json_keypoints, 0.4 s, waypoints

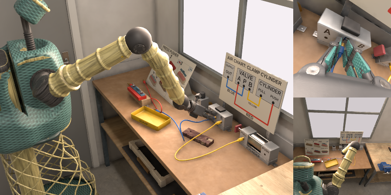R 877 -427 73, 81 -7 -59, 4 -98 17, 15. Camera -91 -1729 1109, 35 79 -49, 90 -43 -5
{"arm": {"points": [780.1, -418.6, 143.5, 876.3, -409.8, 70.2, 877.7, -444.4, 76.3]}}

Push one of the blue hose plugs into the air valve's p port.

{"arm": {"points": [784.9, -417.1, 139.7, 884.0, -415.5, 71.4, 884.8, -435.6, 75.1]}}
